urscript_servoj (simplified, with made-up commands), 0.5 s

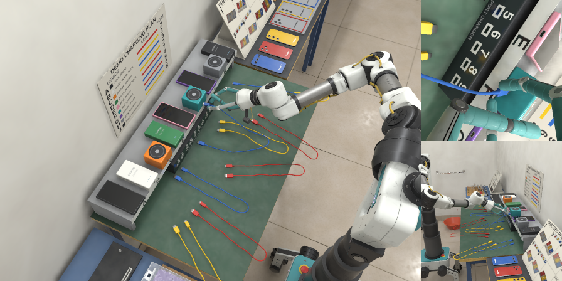R joints 36 67 -67 110 5 -37 74, 672 -330 118, 81 9 -57, 57 6 82, 46, tips 0 53 154, 15 9 199, -15 9 199. Torso joints 433. Base. Camera 223 572 1385, 25 -49 -83, -90 -44 -1
servoj([0.6254, 1.1654, -1.1636, 1.9177, 0.0808, -0.6457, 1.2874])
rq_move(188)
set_thumb([0.000, 0.053, 0.154])
set_index([0.015, 0.009, 0.199])
set_middle([-0.015, 0.009, 0.199])
set_torso([0.433])
set_base([0.000, 0.000, 0.0000])

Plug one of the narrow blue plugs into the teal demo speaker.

servoj([0.6248, 1.1649, -1.1636, 1.9158, 0.0805, -0.6430, 1.2866])
rq_move(204)
set_index([0.007, 0.005, 0.198])
set_middle([-0.007, 0.004, 0.197])
